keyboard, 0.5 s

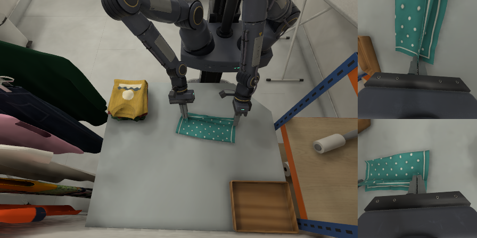R 16 789 389, 16 79 -59, -95 28 11, 1. L 252 790 349, -6 87 -50, 10 50 86, 2. Base. Camera 817, -2 91 42, 100 2 0

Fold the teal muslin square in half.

R> d2 r1 w8 z11 L> r2 w6 z10
